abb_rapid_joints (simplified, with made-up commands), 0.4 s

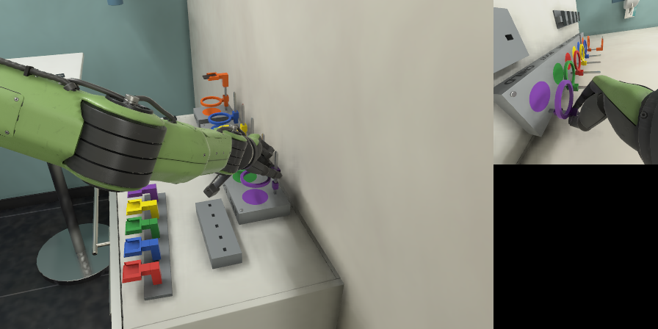R joints -25 71 76 -8 22, 423 -676 95, 26 -70 -66, 95 32 3, 5, tips 14 33 124, 16 61 125, 7 45 62, -11 43 56. Torso joints 827. Base. Camera -338 -652 602, 84 4 -54, 5 -100 0
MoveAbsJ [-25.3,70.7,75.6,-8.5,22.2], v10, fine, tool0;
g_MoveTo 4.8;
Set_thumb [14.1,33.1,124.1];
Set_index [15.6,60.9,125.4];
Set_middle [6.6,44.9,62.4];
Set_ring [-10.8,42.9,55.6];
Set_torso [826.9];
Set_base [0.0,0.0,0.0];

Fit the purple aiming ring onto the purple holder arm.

MoveAbsJ [-26.4,72.1,76.2,-8.7,24.1], v50, fine, tool0;
g_MoveTo 0.0;
Set_thumb [19.0,45.2,121.0];
Set_index [17.6,49.7,121.8];
Set_ring [-10.8,42.9,55.5];
Set_torso [802.1];
